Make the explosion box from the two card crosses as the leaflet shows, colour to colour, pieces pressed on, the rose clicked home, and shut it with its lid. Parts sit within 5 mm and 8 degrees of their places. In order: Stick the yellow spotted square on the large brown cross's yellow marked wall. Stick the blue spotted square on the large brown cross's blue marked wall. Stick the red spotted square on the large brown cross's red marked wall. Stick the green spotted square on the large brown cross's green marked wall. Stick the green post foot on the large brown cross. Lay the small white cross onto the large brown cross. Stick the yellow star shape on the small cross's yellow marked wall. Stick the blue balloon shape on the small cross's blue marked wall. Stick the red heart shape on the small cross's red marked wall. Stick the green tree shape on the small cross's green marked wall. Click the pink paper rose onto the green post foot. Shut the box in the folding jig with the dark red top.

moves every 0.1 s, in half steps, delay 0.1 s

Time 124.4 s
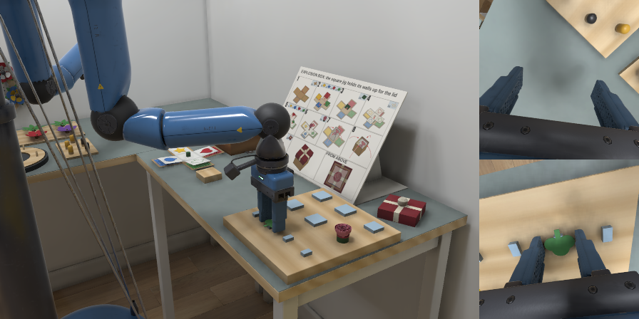C522 R513628468500600500452500588043e434567477 L383606631500600500414500552094e361567557

R500500500500500500497
hold
R500500500
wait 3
R500476500
R497454508500502500500
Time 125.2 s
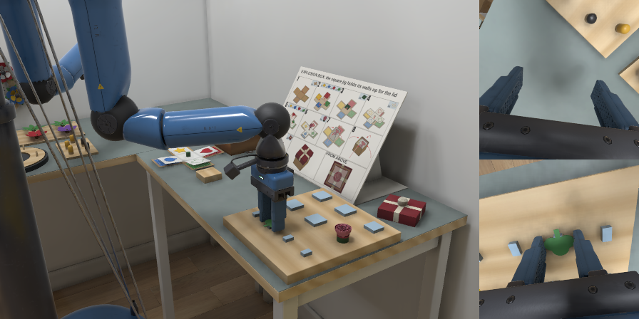C522 R513628468500600500452500588039e434567477 L383606631500600500414500552094e361567557

R482448537500516500500
R467456569500532500500
R458474590500538500500
R455492599500540500500
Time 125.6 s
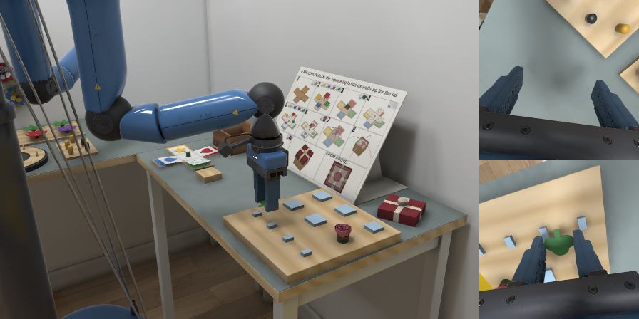C522 R510618476500600500464500593039e430567477 L383606631500600500414500552094e361567557

R454500602503540501500
R454502602503540501500
R454502602503540501500
R454500602503540501500
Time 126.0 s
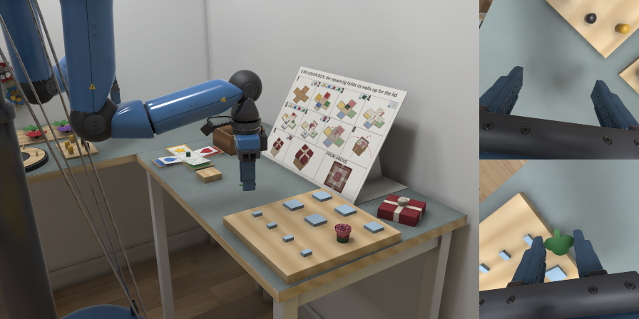C522 R501617495500600499489501599039e424567473 L383606631500600500414500552094e361567557

R454500602502540499500
R452500602502540499500
R452500602503540501500
R454500602503540501500
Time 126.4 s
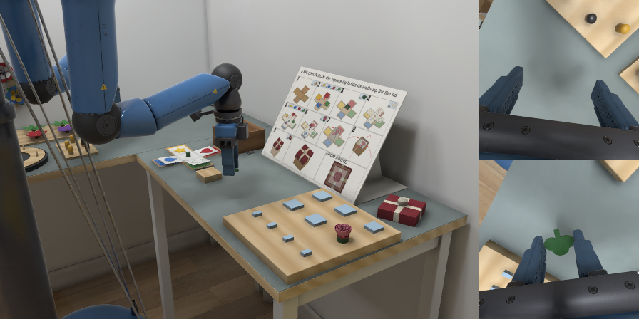C522 R491617518501600499520501598039e427567471 L383606631500600500414500552094e361567557

R454500602503540501500
R455500604503540501500
R455500604503540501500
R452500602501540502500
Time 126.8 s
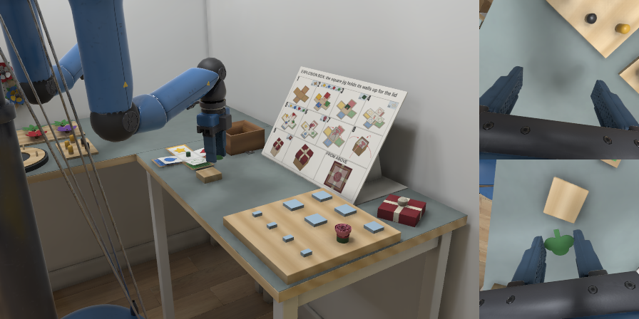C522 R479617543501600500551500586039e435567477 L383606631500600500414500552094e361567557

R452500602501540502500
R454502602503540501500
R458508596503536501500
R465516580503532501500
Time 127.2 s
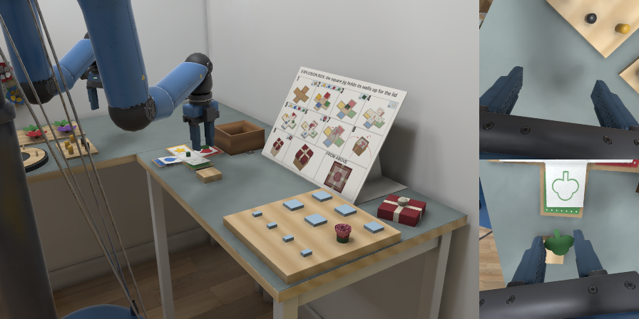C522 R469617565500600500575500566039e440566491 L383606631500600500414500552094e361567557

R478524549502520499500
R490530519500508500500
R497520503
hold
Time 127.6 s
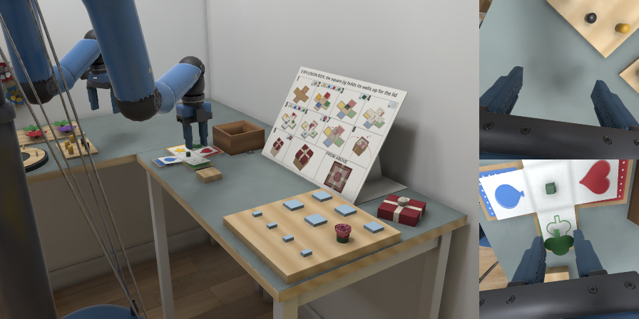C522 R464621577501600500584500554039e442564500 L383606632500600500414500552094e361567557

hold
R500500500
R500504500
R500516500
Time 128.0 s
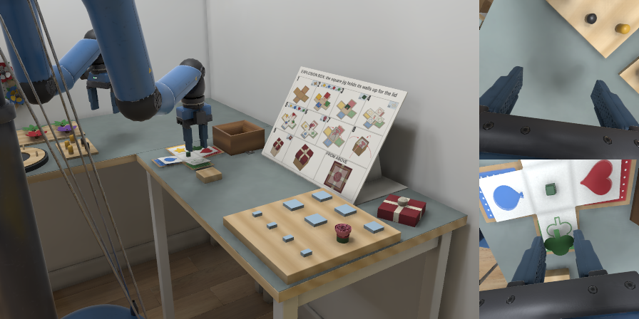C522 R464623577500600500584500554039e442564500 L383606631500600500414500552094e361567557

R500530500
R500538500
R500538500
R500528500
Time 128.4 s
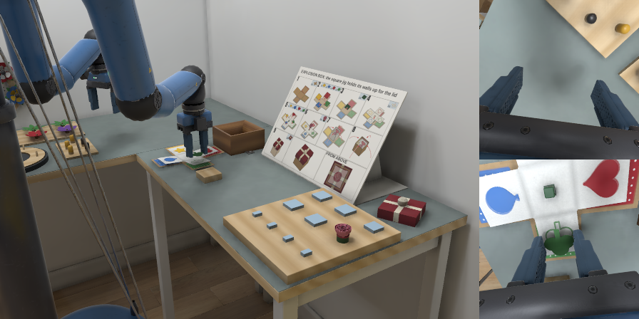C522 R464629577500600500584500554039e442564500 L383606631500600500414500552094e361567557

R500518500
R500508500
hold
hold
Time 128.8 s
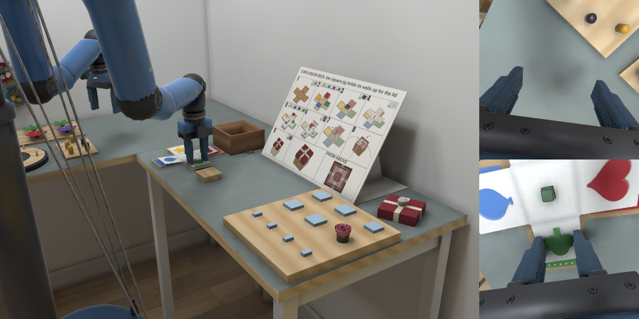C522 R464634577500600500584500554039e442564501 L383606631500600500414500552094e361567557

R500500500500500500506
hold
hold
hold
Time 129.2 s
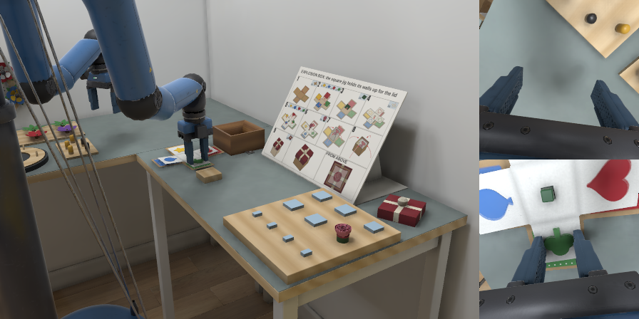C522 R464634577500600500584500554040e442564501 L383606631500600500414500552094e361567557

R500494500
R499484498
R499482498
R500490500
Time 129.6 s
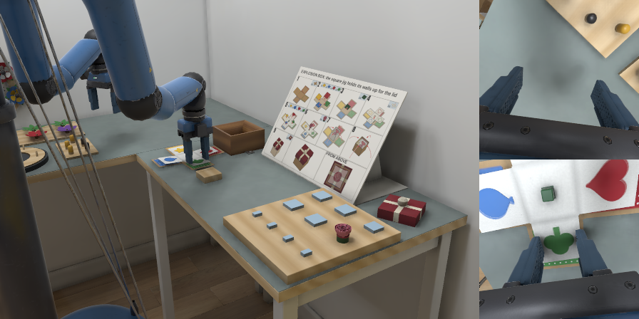C522 R464632577500600500584500554045e442564501 L383606631500600500414500552094e361567557

hold
hold
R500500500500500500463
hold
hold
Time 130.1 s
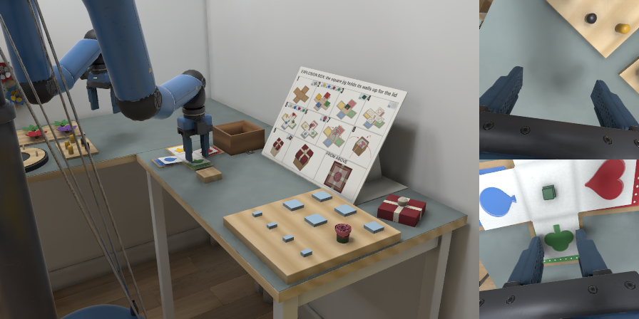C522 R464631577500600500584500554045e442564500 L383606631500600500414500552094e361567557

hold
hold
hold
R500500500
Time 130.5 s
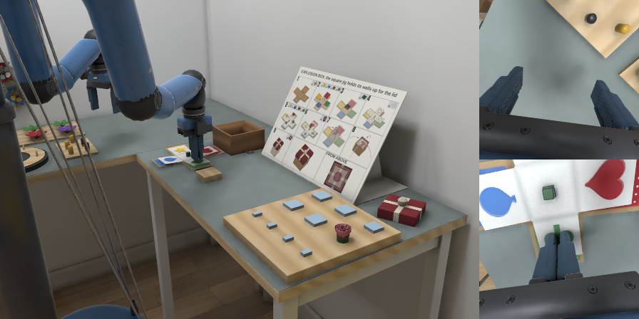C522 R464631577500600500584500554006e442564500 L383606631500600500414500552094e361567557

R500510500
R500518500
R500518500
R500512500
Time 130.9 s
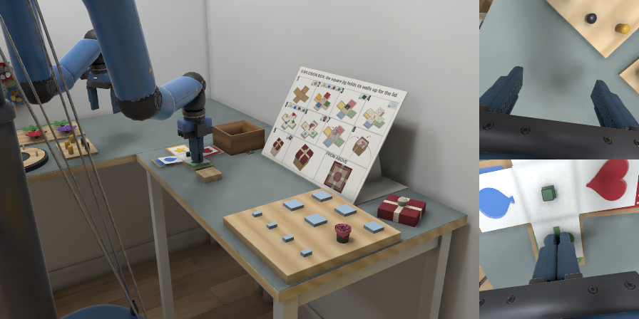C522 R464633577500600500584500554006e442564501 L383606631500600500414500552094e361567557

R500502500
R500492500
R500482500
R500476500
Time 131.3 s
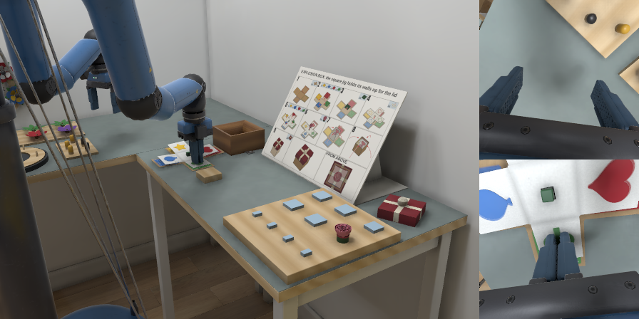C522 R464634577500600500584500554006e442564501 L383606631500600500414500552094e361567557

R499482498
hold
hold
hold
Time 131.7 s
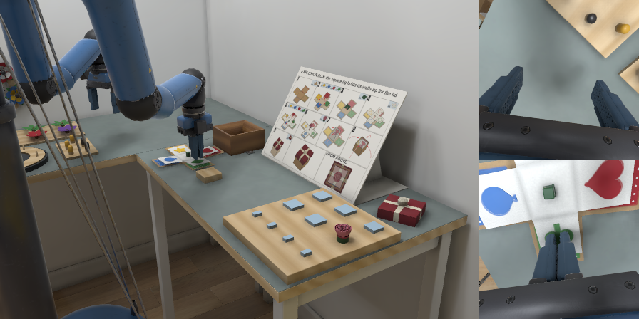C522 R464630577500600500584500554006e442564500 L383606631500600500414500552094e361567557

R501474502500500500540
R503448497500500500540
R519438471500500500540
R538442442500500500540
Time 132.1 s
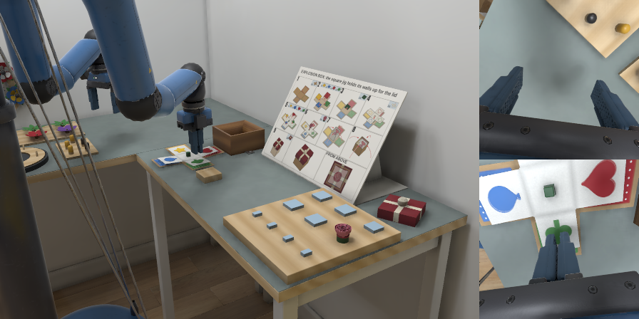C522 R464625577500600500584500554006e442564500 L383606632500600500414500552094e361567557

R553464421500502500540
R561488410500502500531
R566500405
R566502405
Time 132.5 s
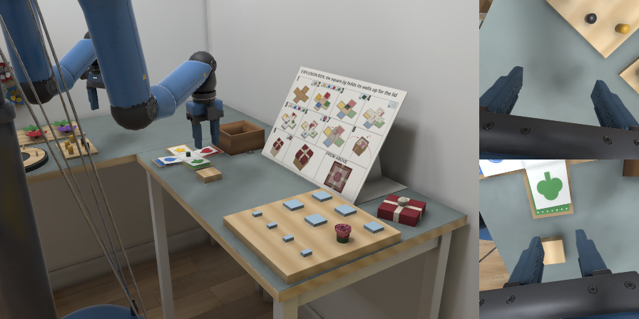C522 R475616561500600501585499553046e441566489 L383606631500600500414500552094e361567557

R564500404497502499500
R564500404
R565502404
R565502404498502501500
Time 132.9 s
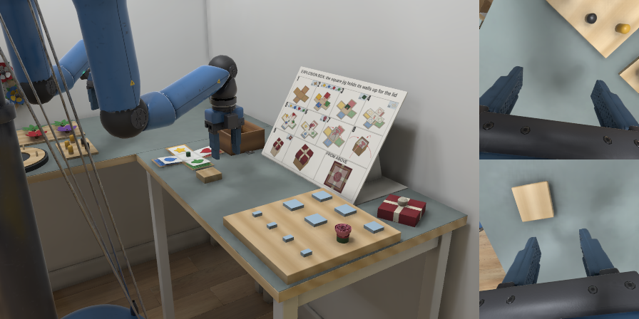C522 R487616543500600501585500552054e437567480 L383606631500600500414500552094e361567557

R565500404
R566500405499502498500
R566502405
R565502404
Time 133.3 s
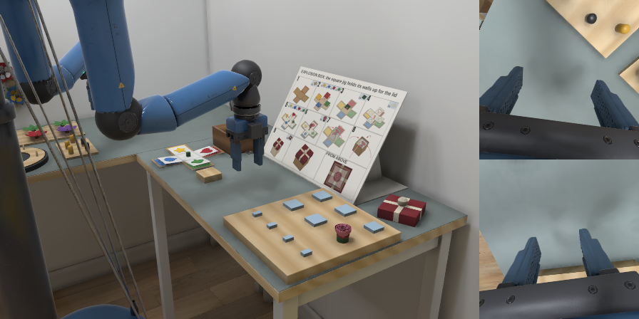C522 R503616519500600501586500551054e436567478 L383606631500600500414500552094e361567557

R565500404497502499500
R566500405
R565502404
R565500404497502499500
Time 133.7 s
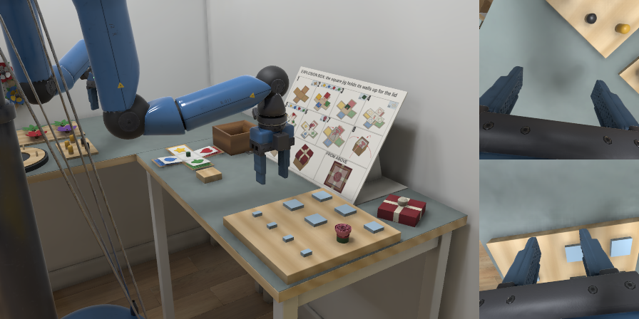C522 R518616499500600501586500550054e441567479 L383606631500600500414500552094e361567557

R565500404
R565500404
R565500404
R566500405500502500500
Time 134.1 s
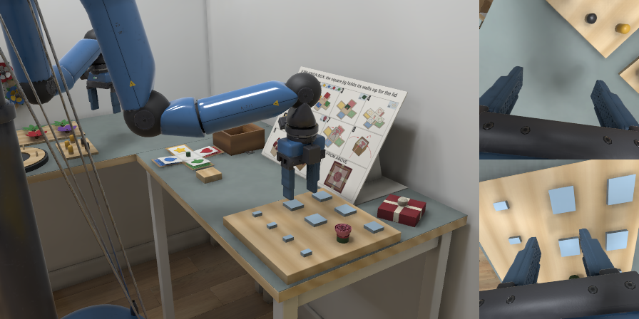C522 R530616480500600501587500550054e452566477 L383606631500600500414500552094e361567557

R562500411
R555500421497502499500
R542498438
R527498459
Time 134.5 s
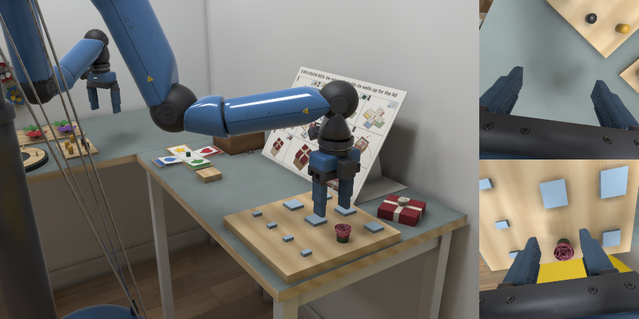C522 R545617459500600501587500548054e467562472 L383606631500600500414500552094e361567557

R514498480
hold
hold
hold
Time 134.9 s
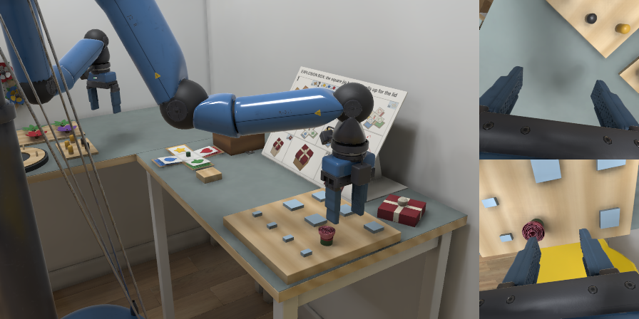C522 R549616453500600500588500548054e471560469 L383606631500600500414500552094e361567557

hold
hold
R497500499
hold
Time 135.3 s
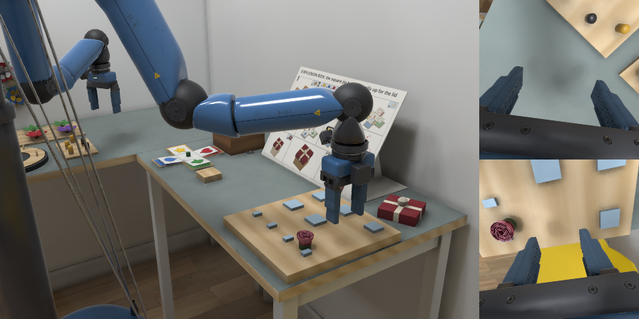C522 R549616453500600500588500548054e471560470 L383606631500600500414500552094e361567557

hold
R500500500
hold
R497500499
R478500494
R452500487
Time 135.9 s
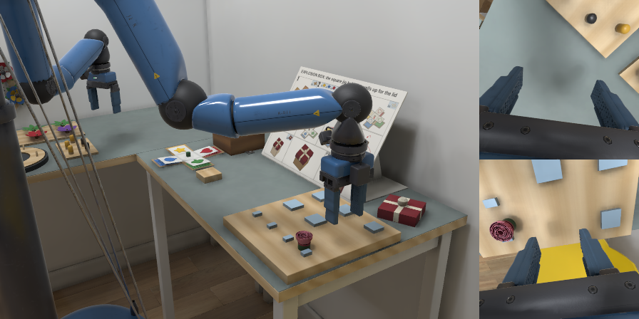C522 R548616453500600500588500548054e470560470 L383606631500600500414500552094e361567557

R425498478
R413498474
R430500480
R456500487
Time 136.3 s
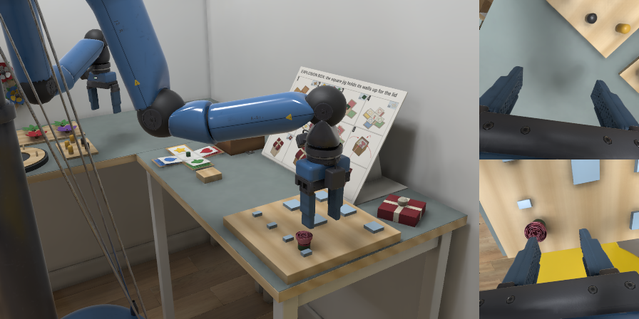C522 R534616449500600500588500548054e457564471 L383606631500600500414500552094e361567557

R480502493
R495502498
hold
hold
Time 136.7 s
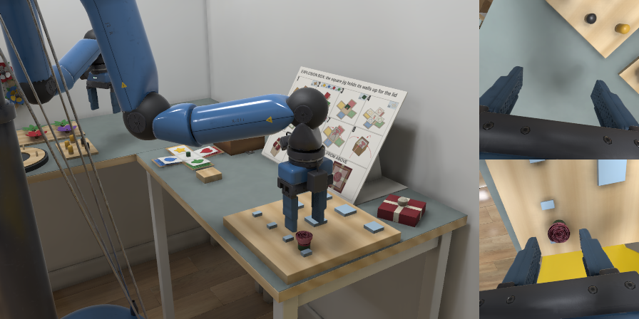C522 R528616447500600500588500548054e452566472 L383606631500600500414500552094e361567557

R500518500500500500489
R501538502
R501538502
R500526500
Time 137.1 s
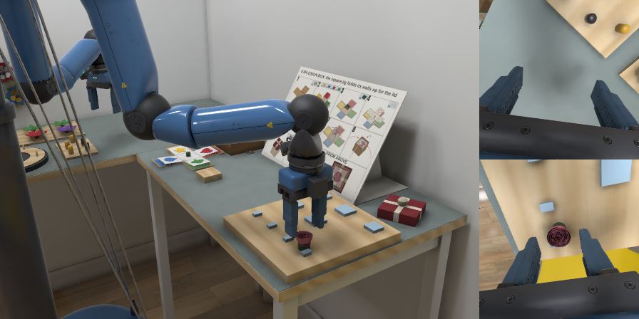C522 R528621447500600500588500548054e452566472 L382606631500600500414500552094e361567557

R500514500
hold
hold
hold
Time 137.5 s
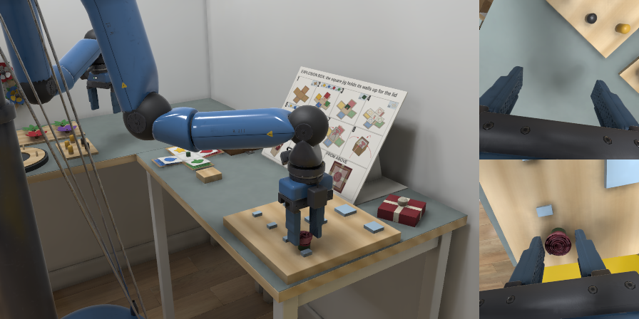C522 R528624447500600500588500548043e452566472 L383606631500600500414500552094e361567557

hold
hold
R500500500500500500494
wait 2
R497500499500500500494
R497500499500500500494
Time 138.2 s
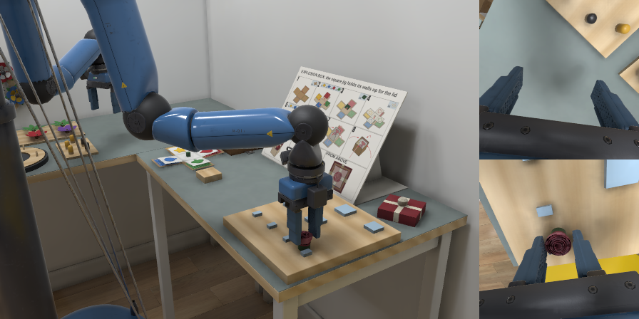C522 R528624447500600500588500548037e452566472 L383606631500600500414500552094e361567557

R500500500500500500494
hold
R500500500500500500494
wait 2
R500474504
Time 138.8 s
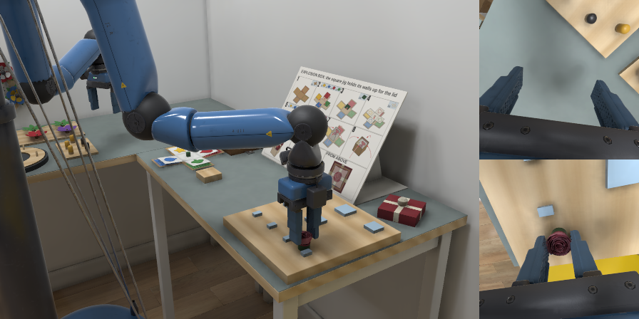C522 R528624447500600500588500548032e452566472 L383606631500600500414500552094e361567557

R493450516
R476456548
R457472583
R448486602
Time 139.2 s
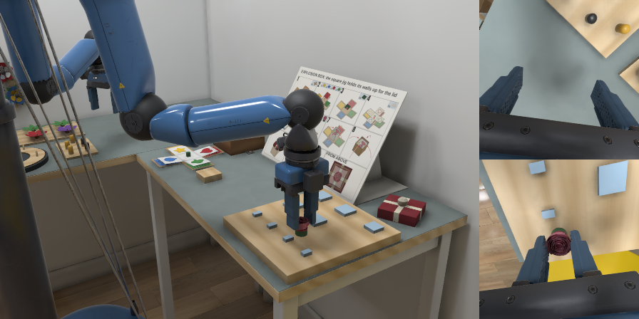C522 R525617452500600500588500548032e448566473 L383606631500600500414500552094e361567557

R445496607
R445500607
R446502605
R446502605
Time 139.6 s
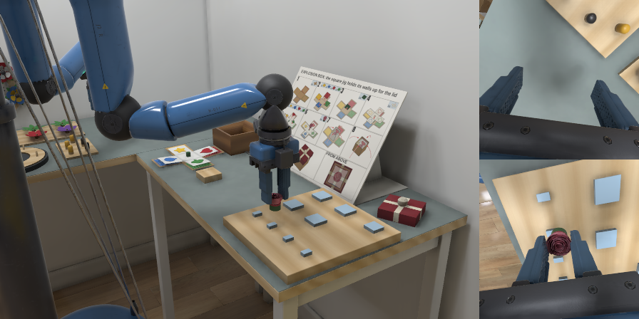C522 R514615475500600499588500548032e434567477 L382606632500600500414500552094e361567557

R446500605
R445500607
R445500607
R445500607
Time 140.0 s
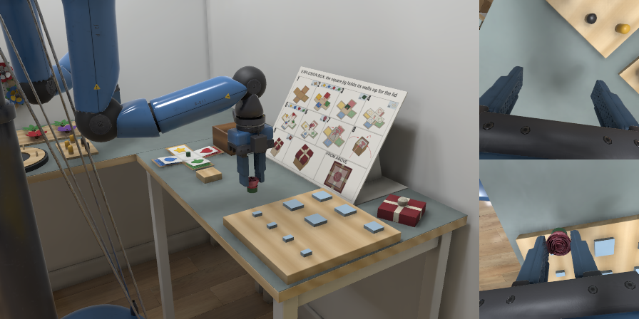C522 R502615498500600499588500548032e426567474 L383606631500600500414500552094e361567557

R447502607
R447502607
R447500607503498501500
R445500607
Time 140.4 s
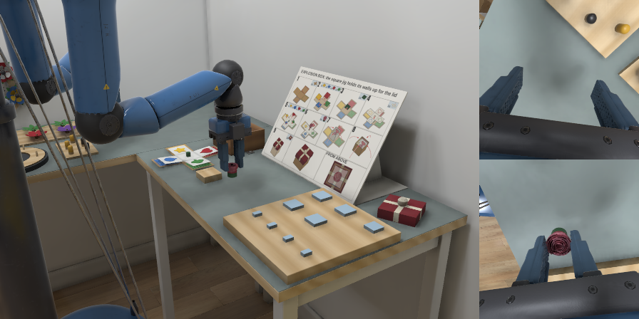C522 R490615521501600499588500548032e429567472 L383606631500600500414500552094e361567557

R445500607
R447500607
R448500608
R446500609
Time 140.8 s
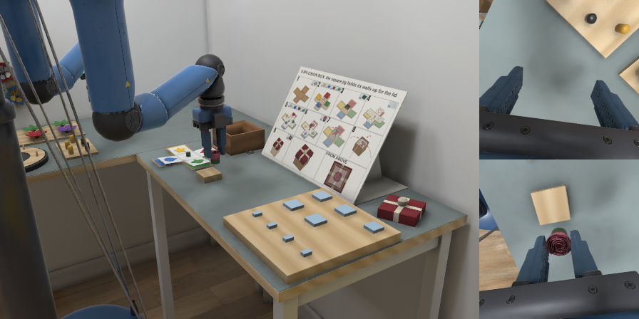C522 R478615545501600499587500549032e436567478 L383606631500600500414500552094e361567557

R445498607
R445498607
R447500607
R449500601
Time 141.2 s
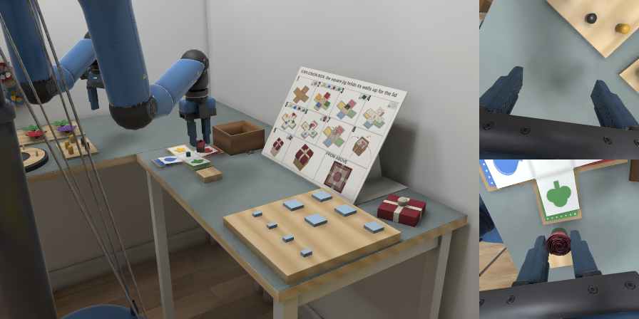C522 R466615568501600499587500549032e440566493 L383606631500600500414500552094e361567557

R453500594
R467506569
R480510542
R490506519
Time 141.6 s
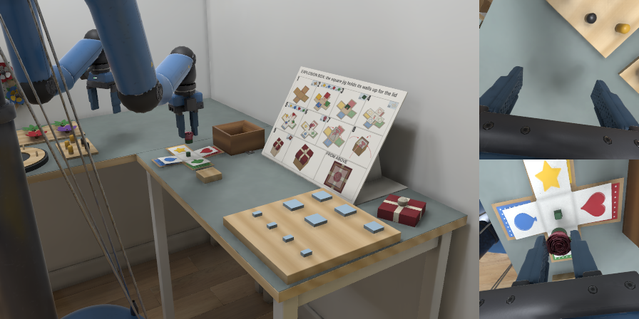C522 R457616587501600499587500549032e441561509 L383606632500600500414500552094e361567557

hold
hold
hold
R500516500
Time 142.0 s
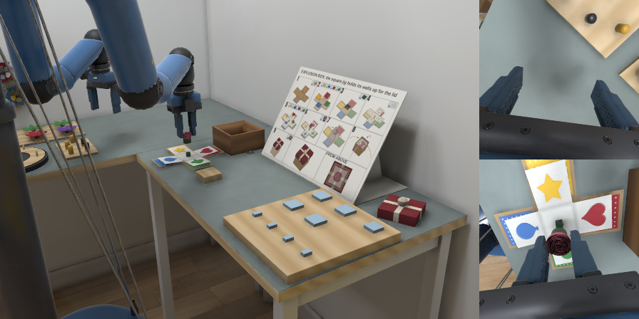C522 R455617590500600500587500549032e441561511 L383606631500600500414500552094e361567557

R500534500
R500540500
R500538500
R500528500
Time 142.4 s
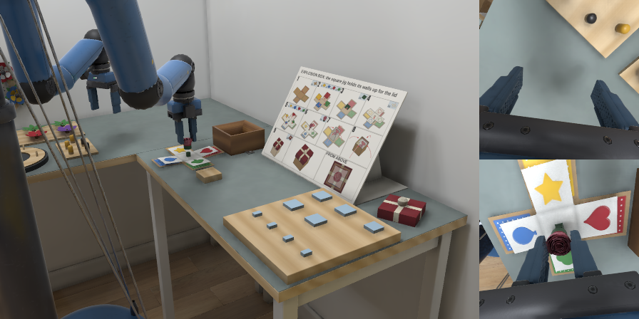C522 R455623590500600500587500549032e441560511 L383606631500600500414500552094e361567557

R500518500
R500512500
R500510500
R500512500
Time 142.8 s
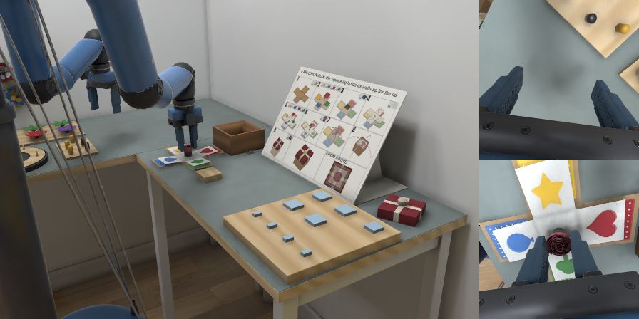C522 R456628590500600500587500549032e441560512 L383606631500600500414500552094e361567557

R500514500
R500514500
hold
hold
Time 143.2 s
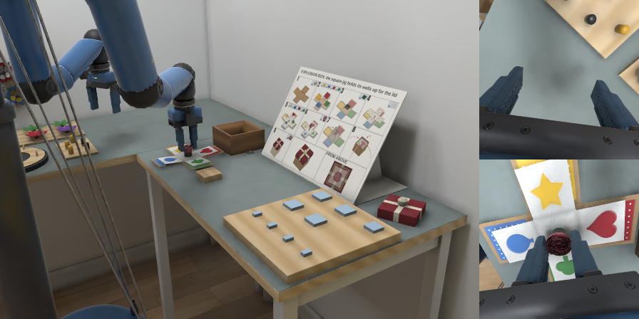C522 R455628590500600500587500549032e441560512 L382606631500600500414500552094e361567557

R501506497
R501496497
R499488498
R500476500
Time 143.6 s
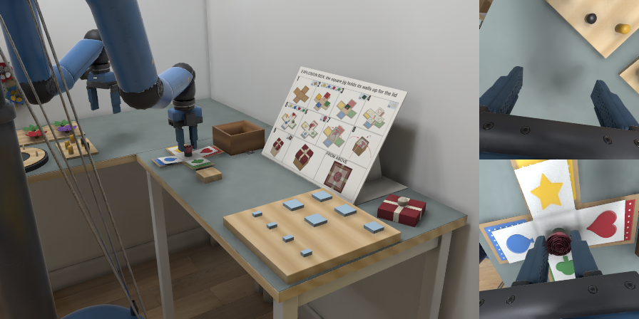C522 R456628589500600500587500549032e441561511 L383606631500600500414500552094e361567557

R499460498
R499446498
R500430500
R506420500
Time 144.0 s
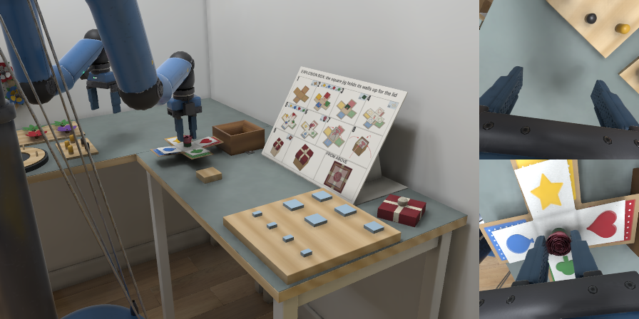C522 R456618589500600500587500549032e441561511 L383606631500600500414500552094e361567557

R527426498
R552442495
R572466493
R584488491
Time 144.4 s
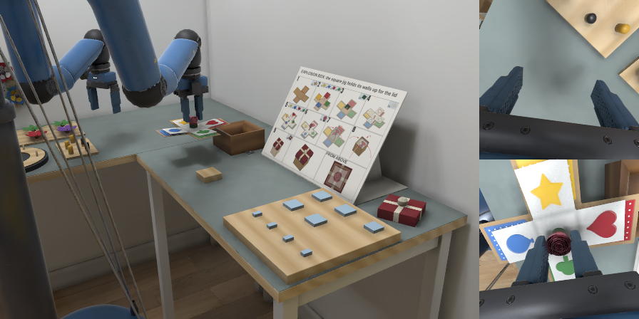C522 R463603589500600500587500549032e443560512 L382606631500600500414500552094e361567557

R588500489
R583504491
R555514493
R526520496
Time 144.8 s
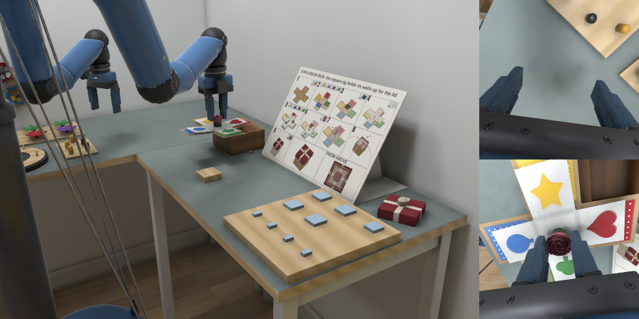C522 R480603587500600500587500549032e450558514 L383606631500600500414500552094e361567557

R510514498
hold
hold
hold
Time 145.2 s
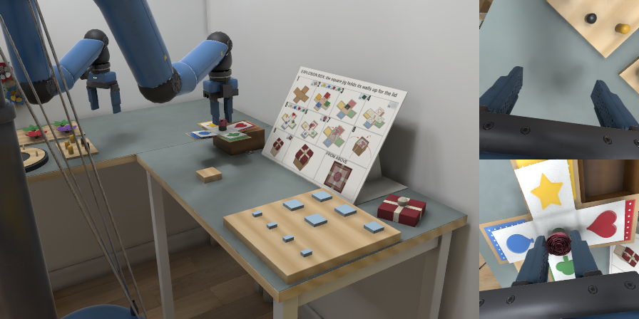C522 R484606586500600500587500549032e451558514 L383606631500600500414500552094e361567557

hold
B504497507
B510490523
B517482541
B522477553
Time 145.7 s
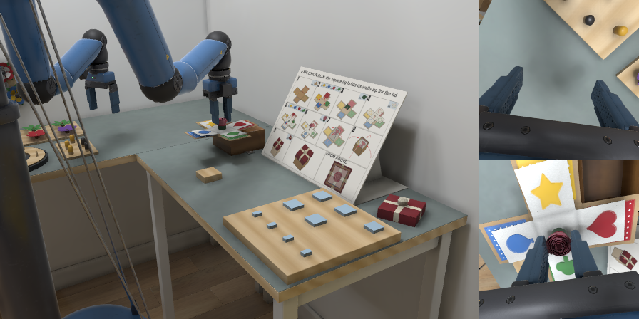C522 R483606588500600500586500551032e454558516 L381606631500600500414500550094e362567557

B524475558
B523477556
B519481547
B512487531
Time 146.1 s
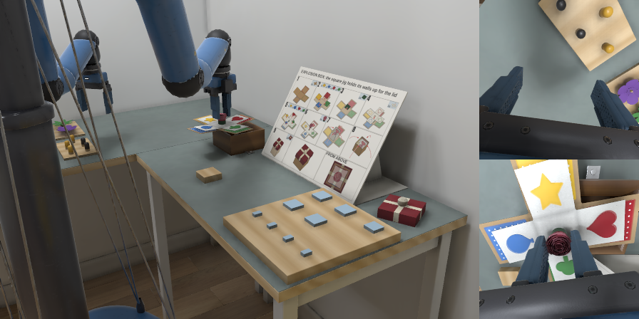C522 R483607605500600500576500565032e465558528 L375606629500600500406500534094e367567552

hold
hold
hold
hold
